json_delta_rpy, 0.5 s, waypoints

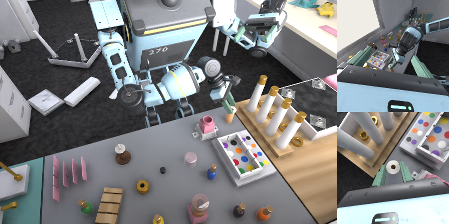R 484 139 91, 42 41 -81, 69 -72 -1, 37. L 376 236 325, 52 -82 -27, -84 -42 -34, 110. Base. Camera 951 -308 737, -62 22 -75, 35 94 -2

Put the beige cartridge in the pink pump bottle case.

{"right": {"position": {"x": -0.7, "y": -1.9, "z": 16.0}, "grip": 0.23}, "base": {"forward": -0.5, "left": -0.2, "turn_left": 0.0}}
